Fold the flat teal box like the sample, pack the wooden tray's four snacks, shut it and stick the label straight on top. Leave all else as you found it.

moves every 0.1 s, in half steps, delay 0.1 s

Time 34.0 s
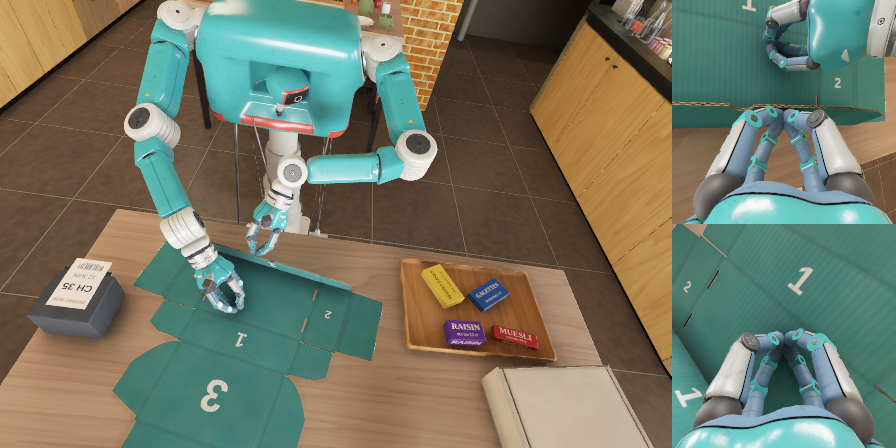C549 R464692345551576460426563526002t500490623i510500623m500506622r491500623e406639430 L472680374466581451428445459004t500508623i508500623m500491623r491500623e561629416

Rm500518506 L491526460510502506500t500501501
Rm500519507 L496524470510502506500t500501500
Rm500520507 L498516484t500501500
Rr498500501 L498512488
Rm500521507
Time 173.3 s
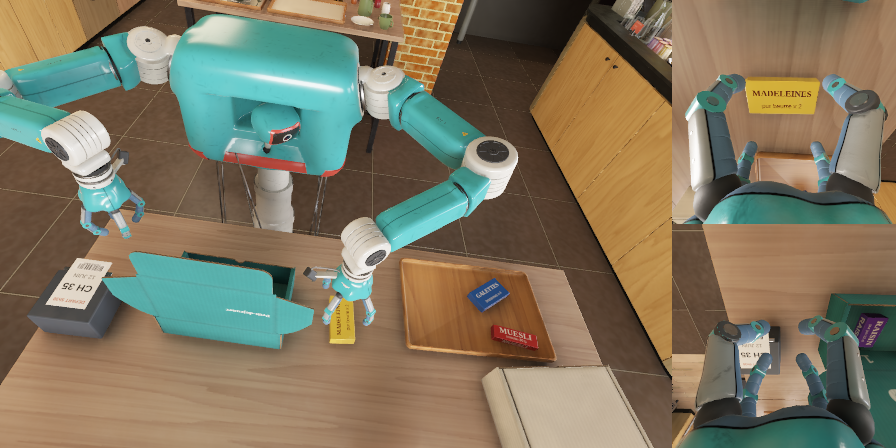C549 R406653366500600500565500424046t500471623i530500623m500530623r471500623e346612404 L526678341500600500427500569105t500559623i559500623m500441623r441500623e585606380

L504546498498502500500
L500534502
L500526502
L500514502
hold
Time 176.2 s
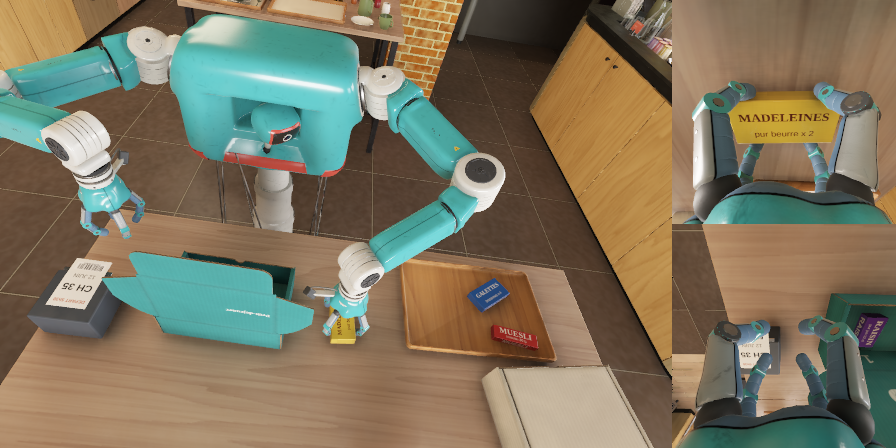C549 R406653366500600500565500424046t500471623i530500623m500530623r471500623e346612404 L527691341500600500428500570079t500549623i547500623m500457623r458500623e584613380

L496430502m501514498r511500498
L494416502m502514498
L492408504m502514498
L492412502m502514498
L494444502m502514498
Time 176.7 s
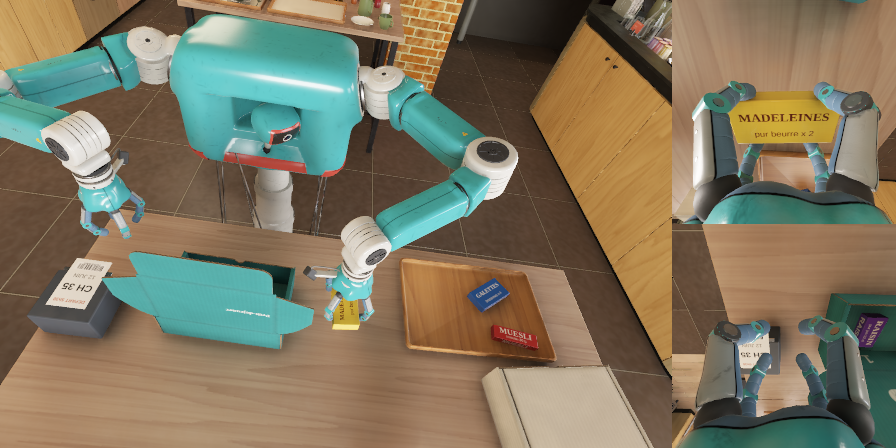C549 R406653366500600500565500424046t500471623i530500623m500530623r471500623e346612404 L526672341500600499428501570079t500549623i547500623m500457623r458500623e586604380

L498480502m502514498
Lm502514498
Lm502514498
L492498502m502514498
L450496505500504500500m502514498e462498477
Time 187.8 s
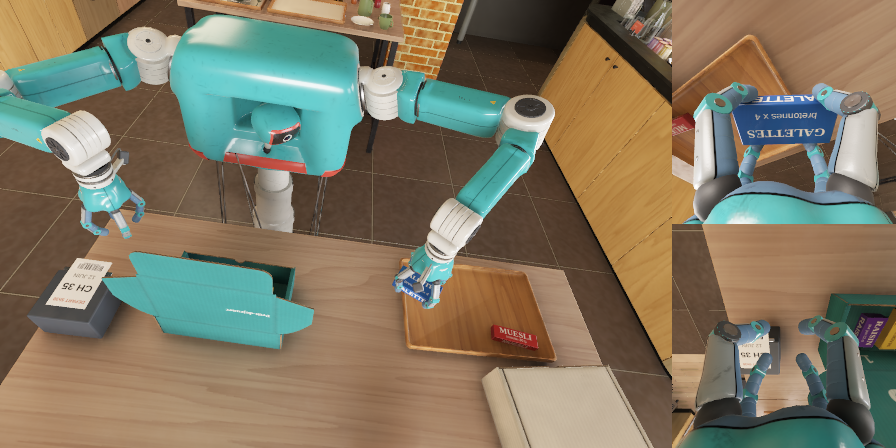C549 R406652366500600500565500424046t500471623i530500623m500530623r471500623e346612404 L563667349500600500401500489076t500547623i545500623m500458623r460500623e608595404

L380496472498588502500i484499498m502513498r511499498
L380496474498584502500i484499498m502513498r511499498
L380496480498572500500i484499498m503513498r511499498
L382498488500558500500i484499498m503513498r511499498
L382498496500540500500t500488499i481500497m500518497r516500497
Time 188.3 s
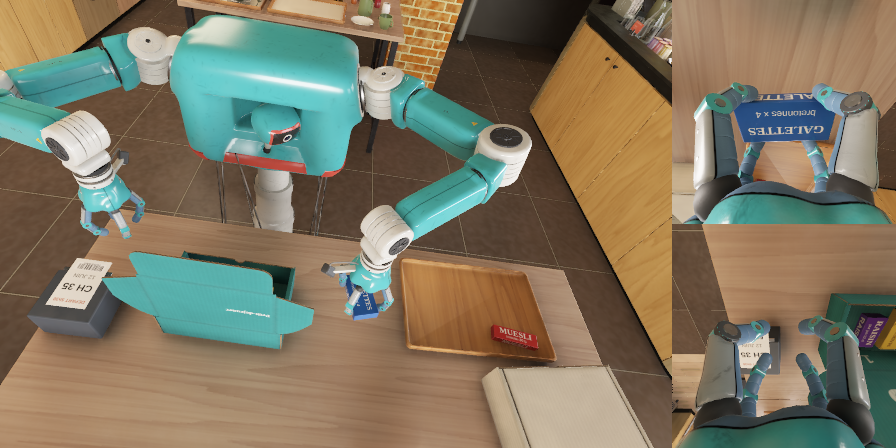C549 R406653366500600500565500424046t500471623i530500623m500530623r471500623e346612404 L530667341500600500422500562072t500546623i541500623m500461623r463500622e589600383

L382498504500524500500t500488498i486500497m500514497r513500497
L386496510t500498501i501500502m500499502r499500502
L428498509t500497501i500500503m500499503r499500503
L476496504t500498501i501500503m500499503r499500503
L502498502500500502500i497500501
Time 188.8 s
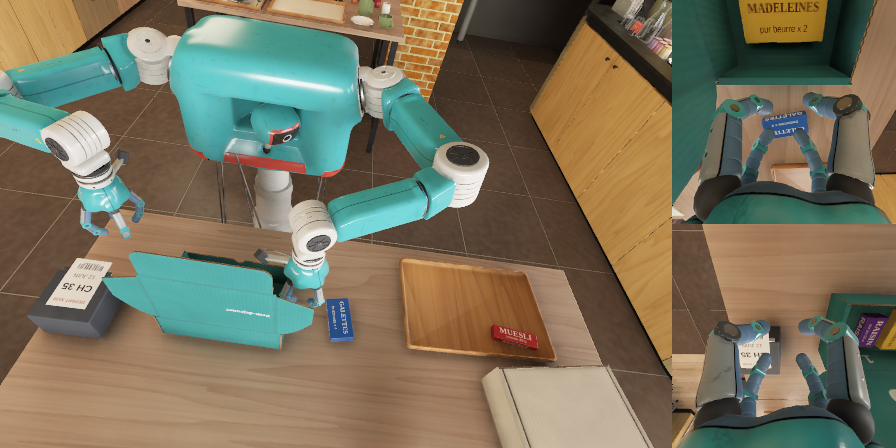C549 R405653366500600500565500424046t500471623i530500623m500530623r471500623e346612404 L501667342501600500437500577049t500535623i527500623m500473623r473500622e567603371

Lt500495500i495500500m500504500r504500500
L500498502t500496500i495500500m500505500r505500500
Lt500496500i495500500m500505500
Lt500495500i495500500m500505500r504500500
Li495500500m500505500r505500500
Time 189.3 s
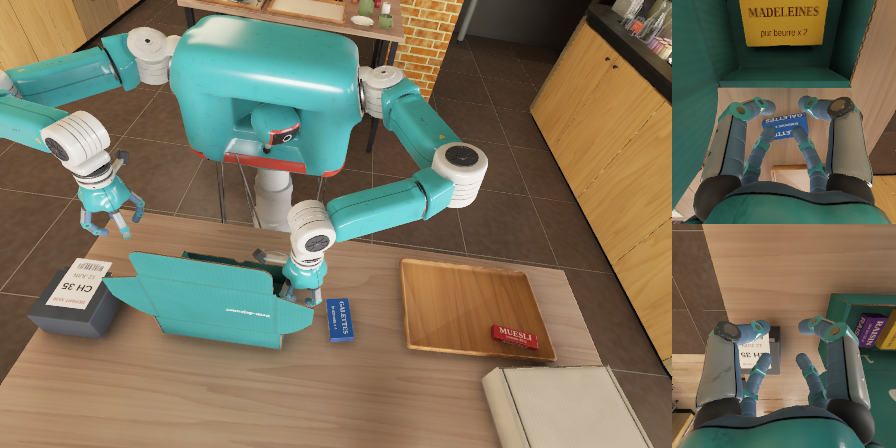C549 R406653366500600500565500424046t500471623i530500623m500530623r471500623e346612404 L501667342500600500437500577036t500529623i520500623m500479623r479500623e568603371

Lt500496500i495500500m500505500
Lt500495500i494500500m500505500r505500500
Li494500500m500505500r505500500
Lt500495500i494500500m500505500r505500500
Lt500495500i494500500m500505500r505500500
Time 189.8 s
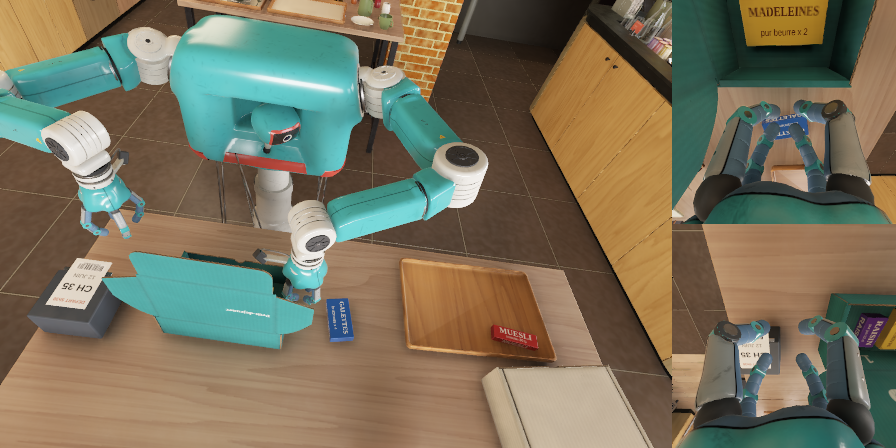C549 R406653366500600500565500424046t500471623i530500623m500530623r471500623e346612404 L502667342500600500437500577023t500522623i513500624m500486623r485500623e568603371

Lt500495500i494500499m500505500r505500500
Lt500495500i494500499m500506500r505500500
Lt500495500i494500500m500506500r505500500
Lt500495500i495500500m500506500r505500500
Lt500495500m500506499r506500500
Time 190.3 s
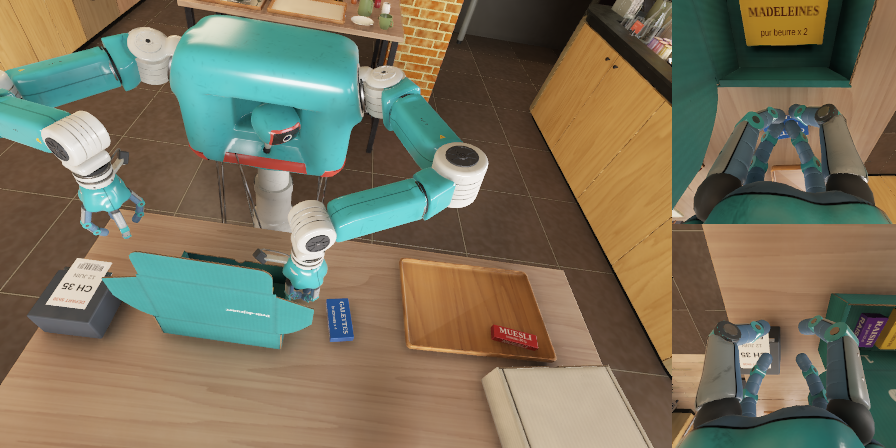C549 R406653366500600500565500424046t500471623i530500623m500530623r471500623e346612404 L502667342500600500437500577010t500515623i507500624m500491624r491500624e568603371

Lt500495500r506500500
Li498500499m500504498r503500499
L516500502500496500500t500506500i512500499m500490498r489500499
L542504501500488500500t500512500i518500500m500485498r484500499
L560508499500482500500t500505500i509500499m500493498r492500499
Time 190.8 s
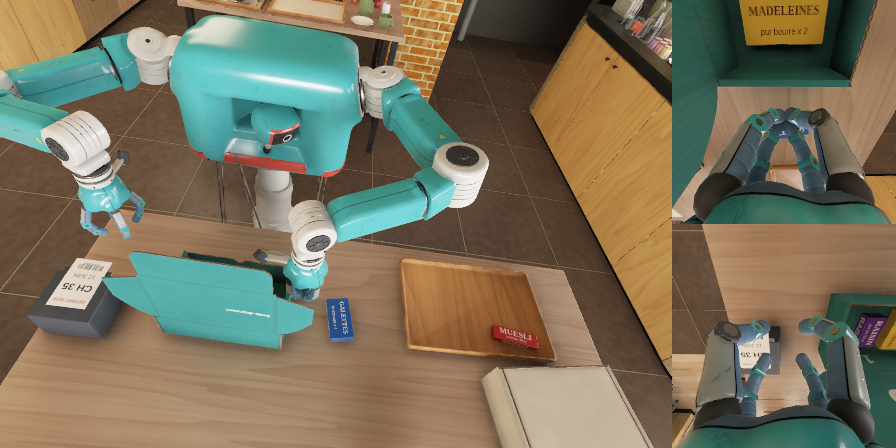C549 R406653366500600500565500424046t500471623i530500623m500530623r471500623e346612404 L503668342500600500436500577007t500511623i507500625m500491625r492500624e569603372

L562508499500482500500t500506500i508500500m500492500r492500500
L558510501500484500500t500503500i505500499m500495500r495500500
L554512501500486498500t500513500i513500499m500487500r487500500
L548520499500488498500t500519500i520500500m500480500r480500500
L538526499498492500500t500525500i526500500m500474500r474500500
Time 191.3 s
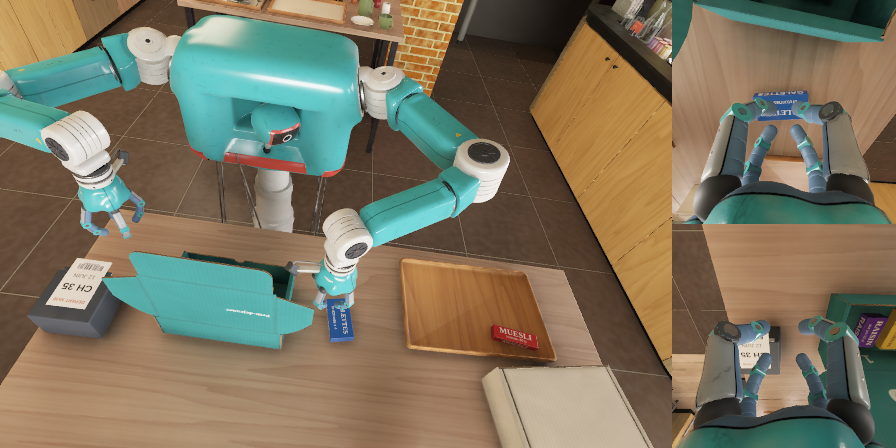C549 R406653366500600500565500424046t500471623i530500623m500530623r471500623e346612404 L520672341500600500424500565037t500525623i524500623m500476623r476500624e582604378

L532532500t500527500i529500500m500472500r471500500
L526534500500498500500t500521499i523500499m500477499r477500499
L518530500t500513499
L508518500m500493499
L502508500
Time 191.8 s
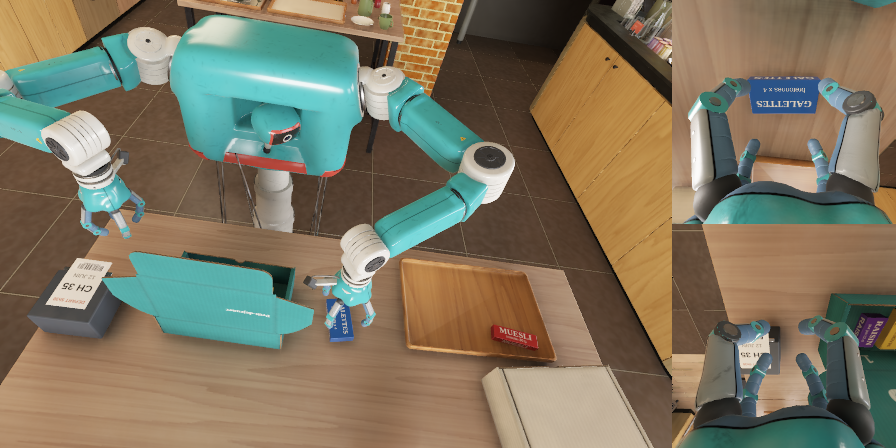C549 R406653366500600500565500424046t500471623i530500623m500530623r471500623e346612404 L527680341500600500422500563099t500557623i556500623m500444623r444500623e586608380

Li501500500
hold
hold
L498502502
L498528504
L500554504
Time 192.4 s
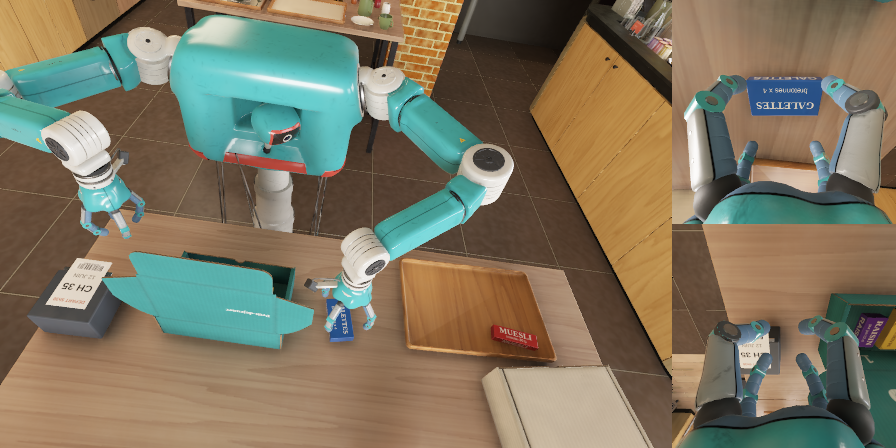C549 R406653366500600500565500424046t500471623i530500623m500530623r471500623e346612404 L527681341500600500422500563102t500558623i558500623m500443623r443500623e585609380

L502558502
L502544502
L500522502
hold
hold
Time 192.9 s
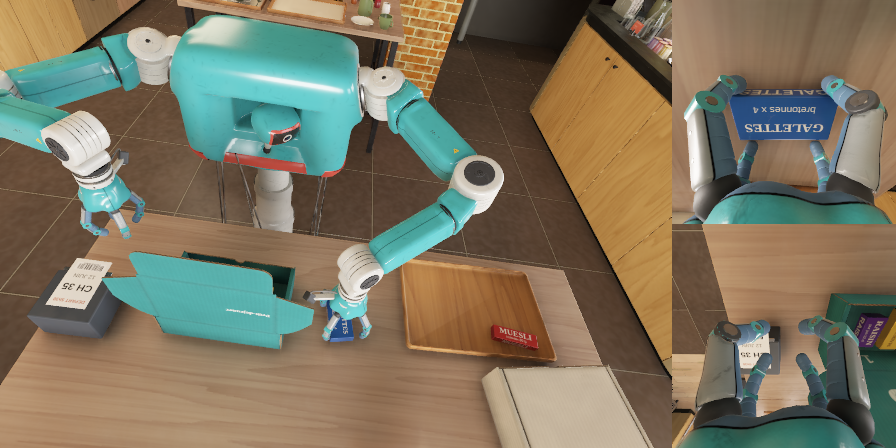C549 R406653366500600500565500424046t500471623i530500623m500530623r471500623e346612404 L527694341500600500422500563102t500558623i558500623m500443623r443500623e584615380

Lt500495500i495500500m500505500r505500500
Lt500487500i487500500m500513500r513500500
hold
Li487500500m500513500r513500500
Lt500496500i488500500m500512500r512500500
Lt500508500i498500500m500501500r502500500
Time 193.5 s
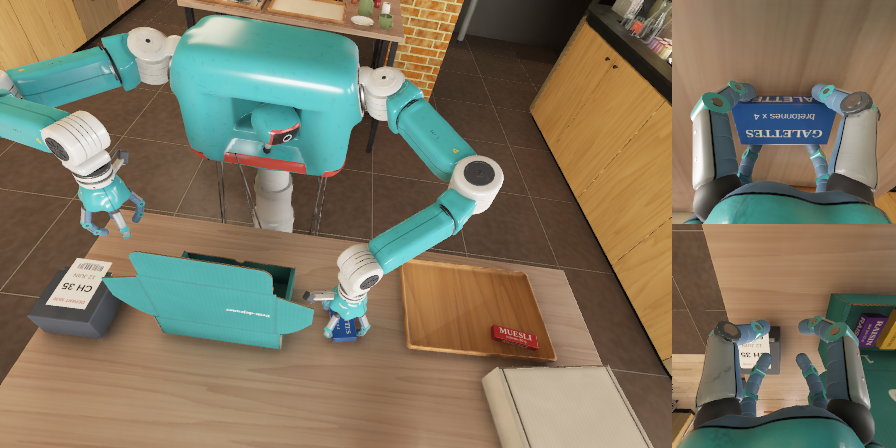C549 R406653366500600500565500424046t500471623i530500623m500530623r471500623e346612404 L527694341500600500422500563078t500546623i546500623m500455623r455500623e584615380

Lt500502500i493500499m500507499r506500499
Lt500495500i486500498m500512498r511500498
Lt500490500i481500497m500518497r517500497
hold
Lt500493500r514500498
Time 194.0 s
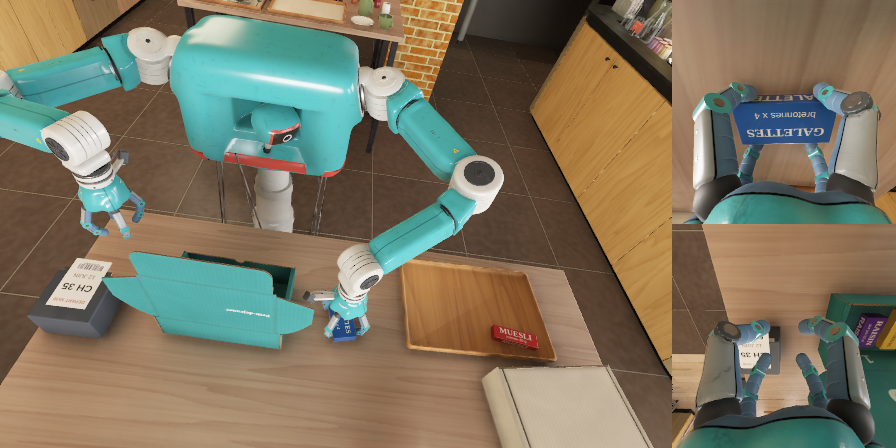C549 R406653366500600500565500424046t500471623i530500623m500530623r471500623e346612404 L527694341500600500422500563077t500548623i545500623m500458623r460500623e584615380

Li482500497
hold
Lr512500498
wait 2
L500494502
L500476502
L498452502
L494430502
L494414502
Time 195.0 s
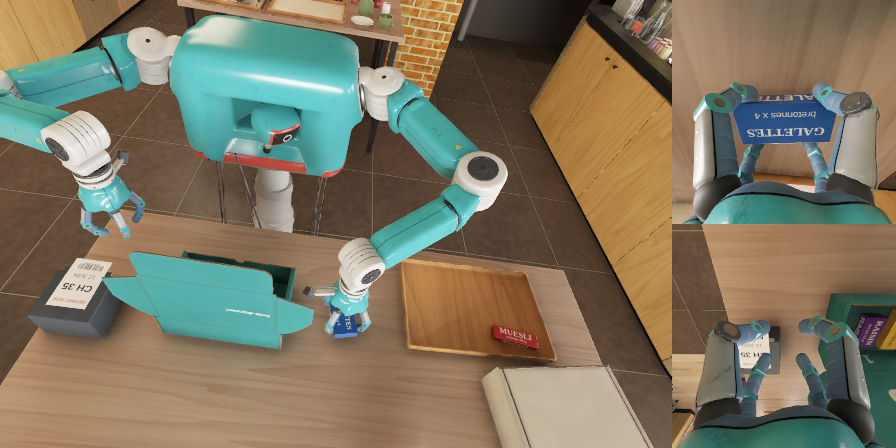C549 R406653366500600500565500424046t500471623i530500623m500530623r471500623e346612404 L526687341500600500422500563076t500548623i544500623m500458623r460500623e585613380

L492406502e502446500
L492410502
L494442502
L498478502m501515497
Lm501515497
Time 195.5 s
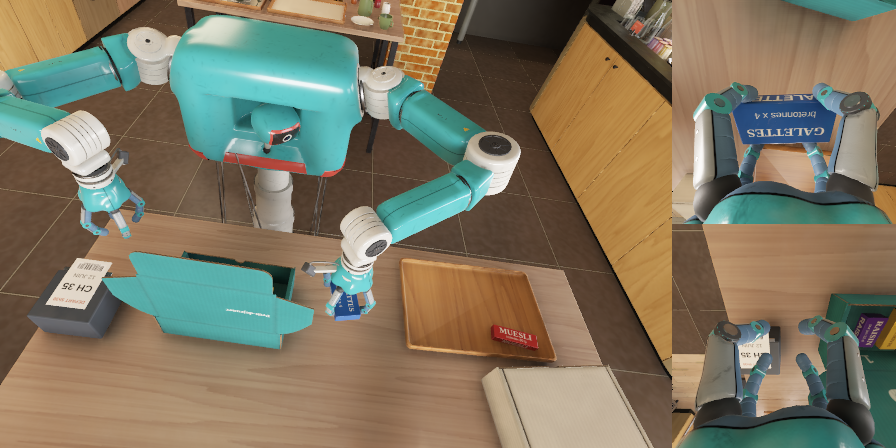C549 R406653366500600500565500424046t500471623i530500623m500530623r471500623e346612404 L525668341500600500422500563076t500548623i544500623m500458623r460500623e585601380

Lm501515497
L492498502m502515497
L450498507500506500500m502515497
L404496507500512500500m502515497
L380494508500516500500m502515497
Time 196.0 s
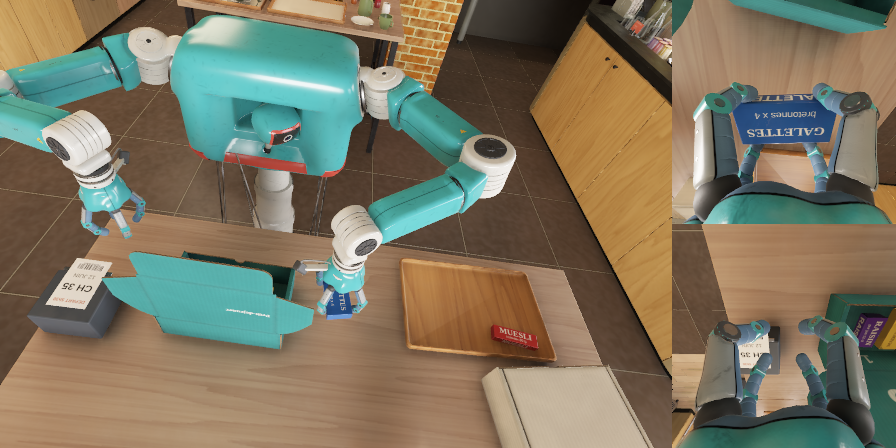C549 R406652366500600500565500424046t500471623i530500623m500530623r471500623e346612404 L514668342500600500425500566076t500548623i544500623m500458623r460500623e578603376

L378494510500516500500m502515497
L382496512500516500500i482499497m502515497r512499498
L386498512500514500500i482499497m502515497r512499498
L402512510500512500500i482499497m502515497r512499498
L424528507498510502500i482499497m502515497r512499498
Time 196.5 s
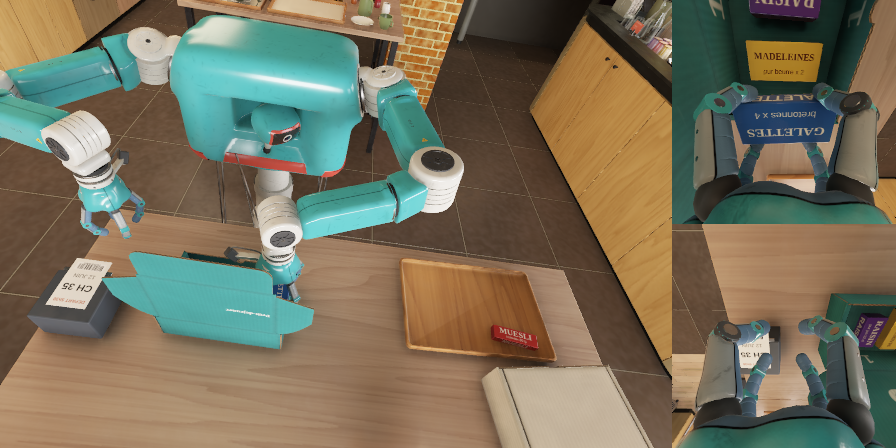C549 R406653366500600500565500424046t500471623i530500623m500530623r471500623e346612404 L486668344501600500434500575076t500548623i544500623m500458623r460500623e556605368

L458552505498506502500i482499497m502515497r512499498
L484568502i482499497m503515497r512499498
L498558502500500500500i482499497m503515497r512499498
L500536502i482499497m503515497r512499498
L500522502i482499497m503515497r512499498
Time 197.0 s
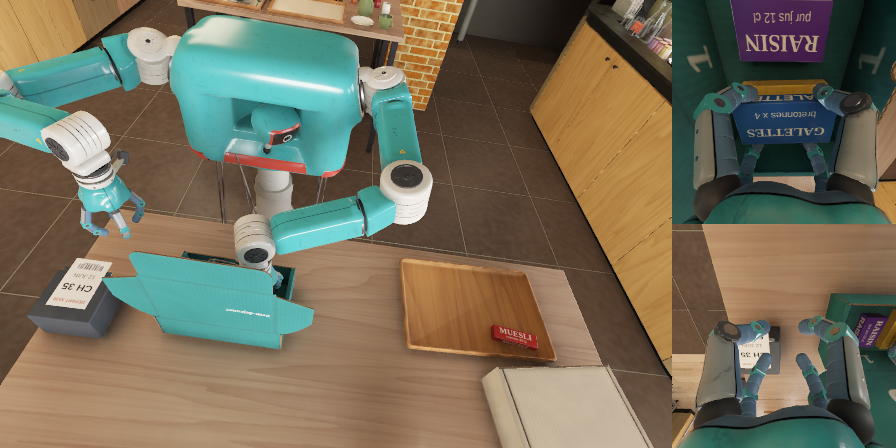C549 R406653366500600500565500424046t500471623i530500623m500530623r471500623e346612404 L478683344500600500437500577076t500548623i544500623m500458623r460500623e545614367

L502516502i482499497m503515497r512499498
L502514502i482499497m503515497r512499498
L500514502i482499497m503515497r512499498
Li482499497m503515497r512499498
L500502502i483499497m503515497r512499498
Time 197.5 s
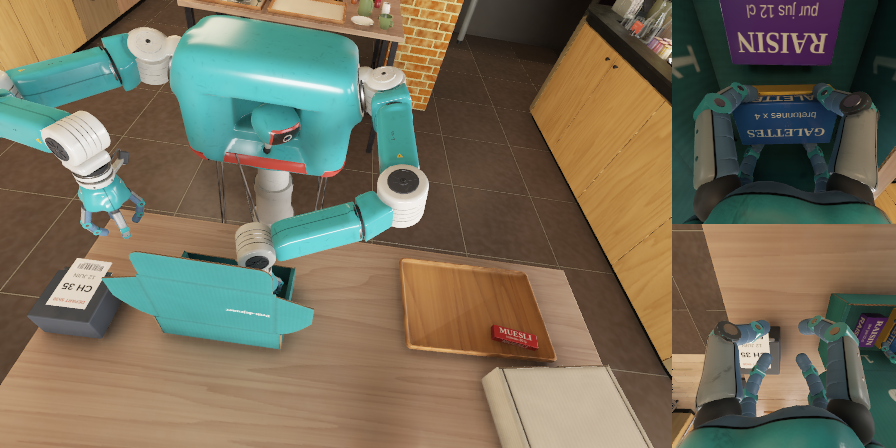C549 R406652366500600500565500424046t500471623i530500623m500530623r471500623e346612404 L478687344500600500437500578076t500548623i544500623m500458623r460500623e545616368

Li483499497m503515497r512499498
Li483499497m503515497r512499498
Lt500495500i487499499m502511499r509499499
L500500502t500498500i496500500m501504500r503500500
L500498502t500501500i501500500m500499500r499500500
Lt500502500i502500500m500498500r498500500
Lt500504500i503500500m500497500r497500500
Lt500504500i504500500m500496500r496500500
Lt500510500i510500500m500487500r485500500
Lt500507500i510500500m500487500
L502488502t500502500i506500500m500492500r490500500
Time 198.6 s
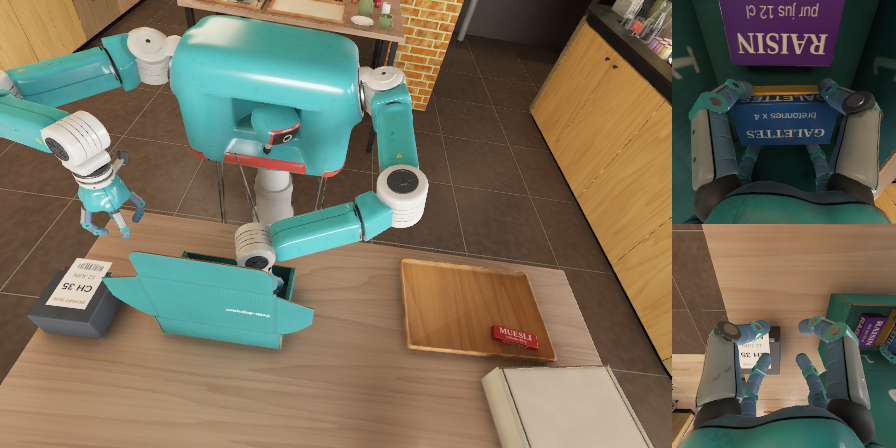C549 R406653366500600500565500424046t500471623i530500623m500530623r471500623e346612404 L478687344500600500437500578093t500556624i552500623m500449623r451500623e544616368

L502448502
L508406500t500495499i499500500m500501500r501500500
L532406500t500497500i497500500m500503500r502500500
L562430499t500494500i496500500m500505500r505500500
L594460497t500496500i495500500m500505500r505500500
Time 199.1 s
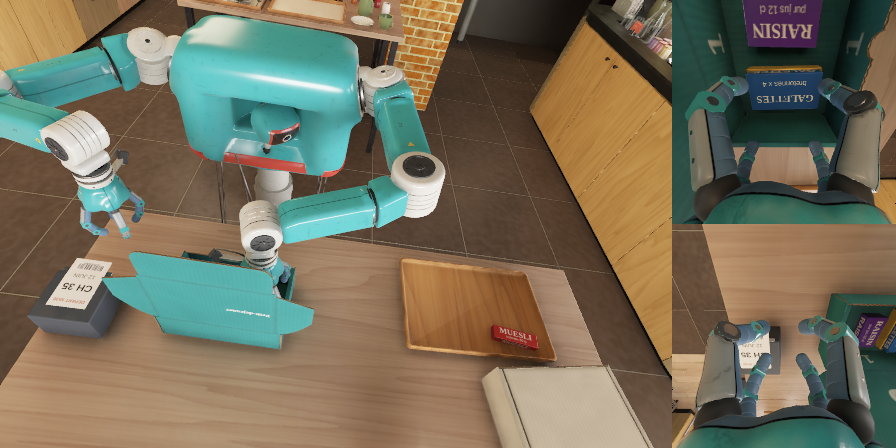C549 R406653366500600500565500424046t500471623i530500623m500530623r471500623e346612404 L484670344500600500437500577094t500553623i554500623m500446623r446500623e553606368

L618478492t500497500i495500500m500505500r505500500
L628488494i495500500m500505500r505500500e609482532
L630488494500498500500t500495500i495500500m500505500r505500500e605478542
L628490494500490500500t500492500i495500500m500505500r505500500
L628492492500482500500i495500500m500505500r505500500
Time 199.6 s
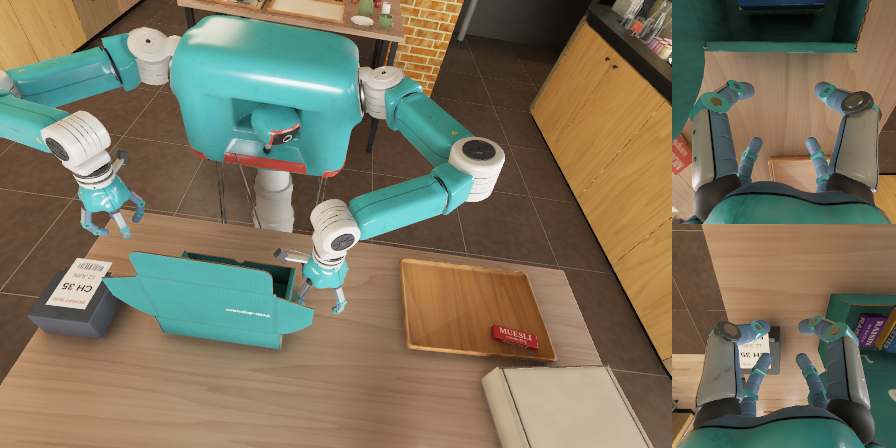C549 R406653366500600500565500424046t500471623i530500623m500530623r471500623e346613404 L518666342500600500434500575080t500546623i547500623m500453623r453500623e581601378

L630494492500470498500t500499500i495500500m500505500r505500500
L632496494500460498500t500499500i497500500m500503500r503500500
L634498494500450500500t500495499i492500499m500508499r508500499
L634498492500442500500t500498500i497500500m500503500r503500500
L634498492500440500500t500493499i490500499m500510499r510500499
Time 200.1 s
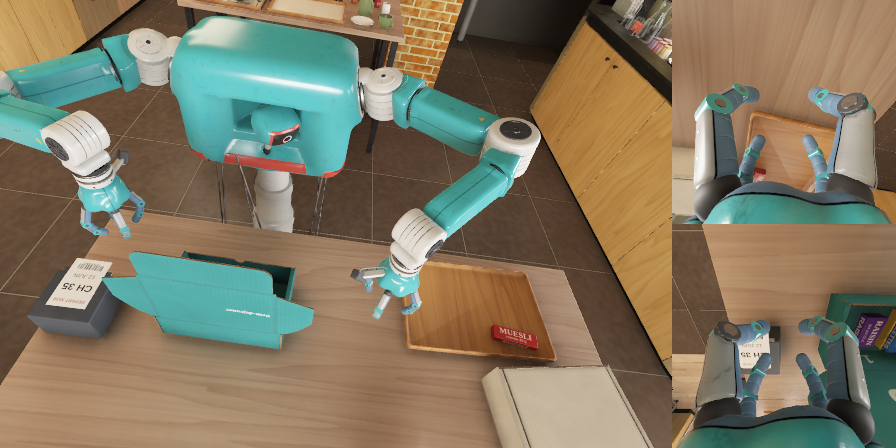C549 R406653366500600500565500424046t500471623i530500623m500530623r471500623e346612404 L550666340500600500413500549069t500541623i541500623m500459623r459500623e598599391

L632498492500440500500t500502501i502500501m500498501r497500501e539484551
L632500492500442498500t500502500
L634498490500442498500
L634500492500442500500m500497500
L632500492500442500500
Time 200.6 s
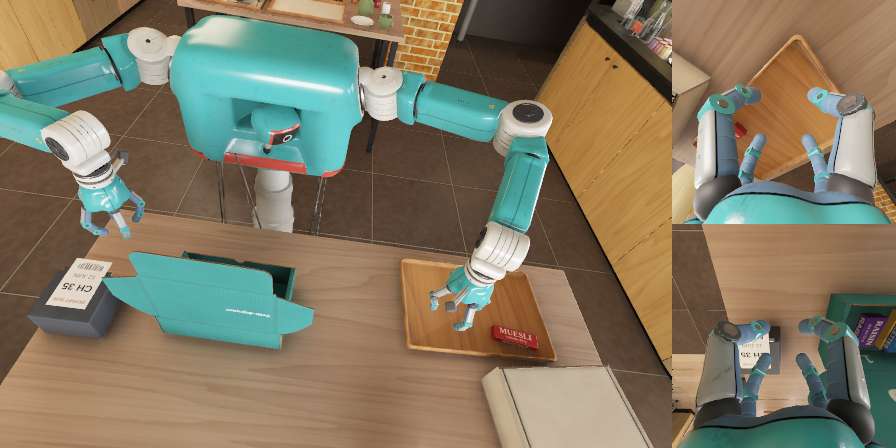C549 R406653366500600500565500424046t500471623i530500623m500530623r471500623e346612404 L590666337500600500401500490070t500542623i541500623m500459623r458500623e609596406

L632500492500442500500
L626504492500446500500
L610514494500460498500
L596524495500474498500
L582534495
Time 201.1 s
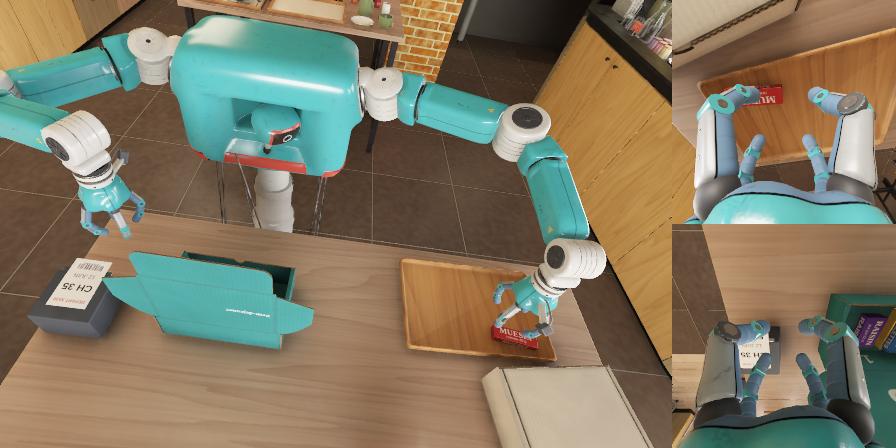C549 R406653366500600500565500424046t500471623i530500623m500530623r471500623e346612404 L619669335500600500413500451071t500542623i542500623m500458623r458500623e610599407

L568540497500496498500
L540530499
L514516500
L502504500498500500500
hold
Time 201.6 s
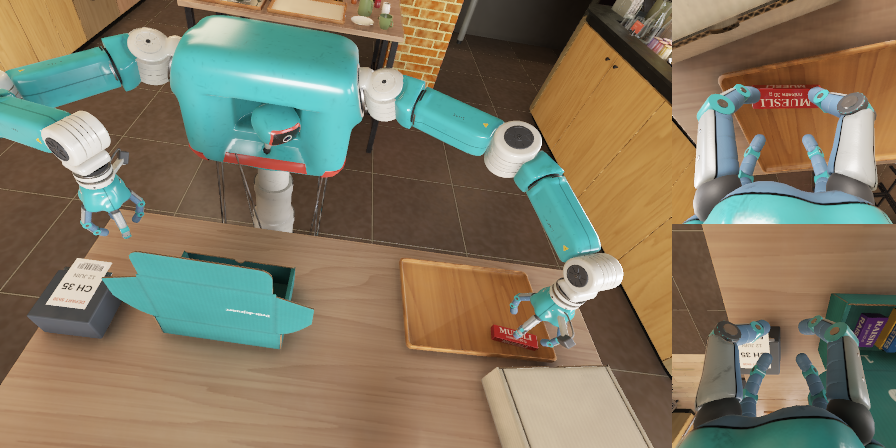C549 R406653366500600500565500424046t500471623i530500623m500530623r471500623e346612404 L631677335500600500415500448071t500542623i542500623m500458623r458500623e607607402

L500498502
hold
L498504502
L498534504500498500500
L496568508
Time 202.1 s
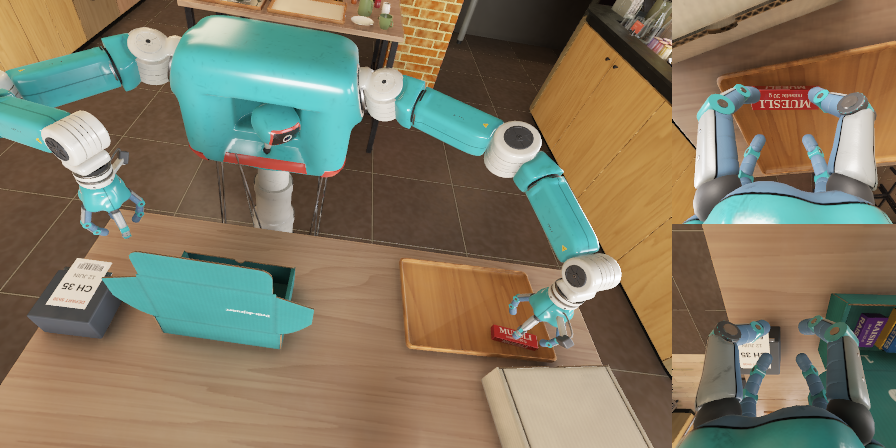C549 R406653366500600500565500424046t500471623i530500623m500530623r471500623e346612404 L631678335500600500415500448071t500542623i542500623m500458623r458500623e607607402

L498572508500498500500
L498554504
L500528502
L500508502
hold
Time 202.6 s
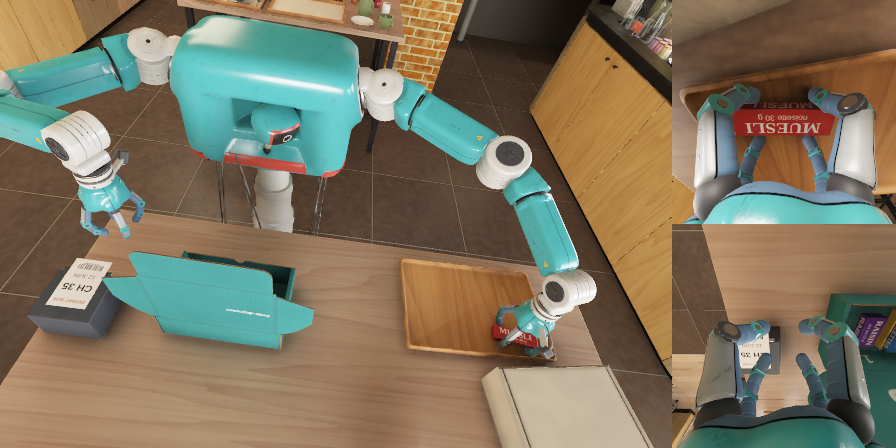C549 R406653366500600500565500424046t500471623i530500623m500530623r471500623e346612404 L630693336500600500415500447071t500542623i542500623m500458623r458500623e606615400

Lt500496500i496500500m500504500r504500500
Lt500488500i488500500m500512500r512500500
hold
Lt500488500i487500500m500512500r512500500
Lt500495500i494500500r511500500
Lt500499500i498500499m500502499r502500499
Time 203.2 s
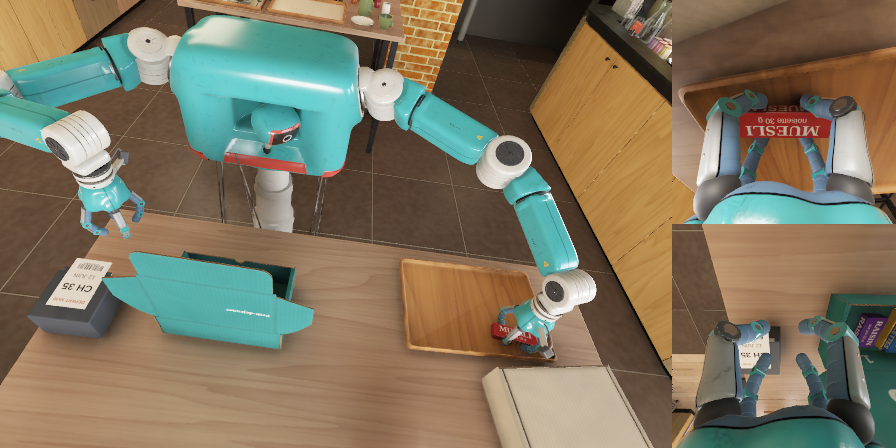C549 R406653366500600500565500424046t500471623i530500623m500530623r471500623e346612404 L630693336500600500415500447049t500530623i531500624m500468624r467500624e606615400

L500500500t500496498i492500497m500508497r508500497
Lt500491497i485500494m500514495r514500495
Lt500488496i481500493m500518494r518500494
hold
L500498500i483500494
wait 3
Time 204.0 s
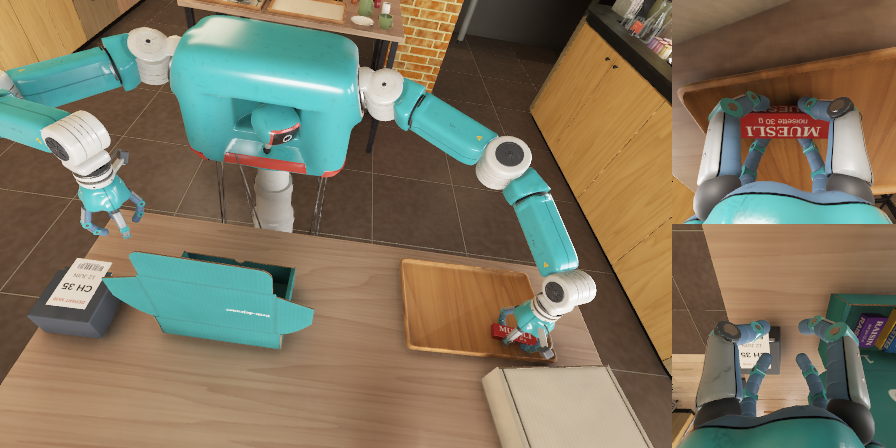C549 R406653366500600500565500424046t500471623i530500623m500530623r471500623e346612404 L630693336500600500415500447046t500529623i529500623m500470623r469500623e606615400

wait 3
L500494502
L498476502
L498452502
L492424502e512448516
L486416502
L490442502
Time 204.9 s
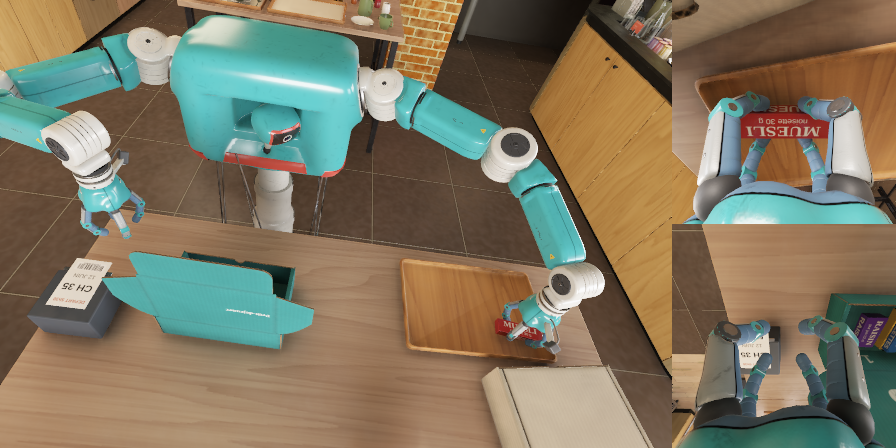C549 R406652365500600500565500424046t500471623i530500623m500530623r471500623e346612404 L629681336500600499415500447046t500529623i529500623m500470623r469500623e608606403

hold
hold
hold
hold
hold
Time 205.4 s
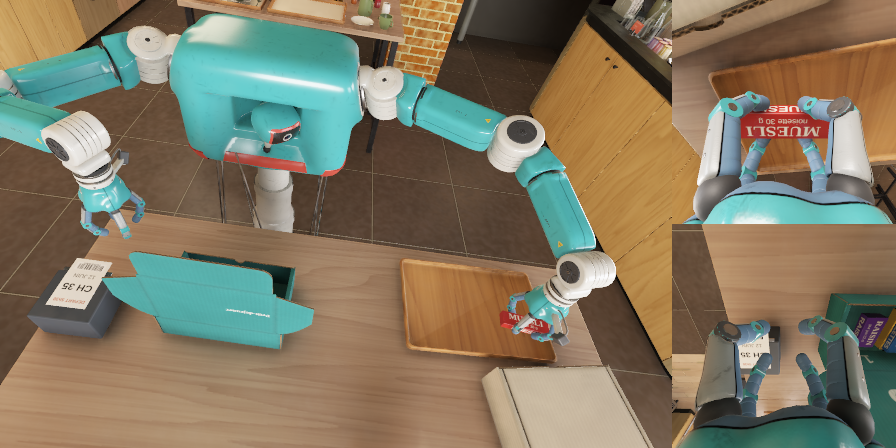C549 R406653366500600500565500424046t500471623i530500623m500530623r471500623e346612404 L628677336500600500415500447046t500529623i529500623m500470623r469500623e608605404

L462470503500502500500
L424446505500506500500
L400448508500518500500
L390468508500534500500
L384486506500546500500
